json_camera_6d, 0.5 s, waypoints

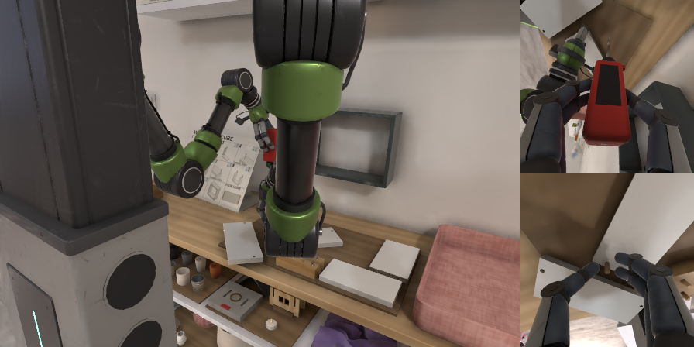R 34 170 1051, -1 95 30, 67 23 -71, 21, tips 0 -20 145, 12 19 147, -12 18 147. L 37 -93 1073, 37 92 13, 36 -27 89, 35, tips 0 26 145, 12 -26 146, -12 -27 146. Base. Camera 1314, 1 -95 -30
{"right": {"position": [0.034, 0.170, 1.051], "rotation": [0.745, -0.193, 0.638, 0.667, 0.233, -0.708], "gripper": 0.021, "thumb": [0.000, -0.020, 0.145], "index": [0.012, 0.019, 0.147], "middle": [-0.012, 0.018, 0.147]}, "left": {"position": [0.037, -0.093, 1.073], "rotation": [-0.857, 0.286, 0.428, 0.355, -0.272, 0.894], "gripper": 0.035, "thumb": [0.000, 0.026, 0.145], "index": [0.012, -0.026, 0.146], "middle": [-0.012, -0.027, 0.146]}, "base": [0.000, 0.000, 0.000]}

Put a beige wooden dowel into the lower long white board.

{"right": {"position": [0.035, 0.158, 1.044], "rotation": [0.745, -0.193, 0.638, 0.667, 0.234, -0.708], "gripper": 0.022, "thumb": [0.000, -0.020, 0.145], "index": [0.012, 0.019, 0.147], "middle": [-0.012, 0.019, 0.147]}, "left": {"position": [0.037, -0.094, 1.073], "rotation": [-0.857, 0.286, 0.428, 0.355, -0.272, 0.894], "gripper": 0.020, "thumb": [0.000, -0.007, 0.130], "index": [0.012, 0.005, 0.132], "middle": [-0.012, 0.003, 0.133]}, "base": [0.000, 0.000, 0.000]}
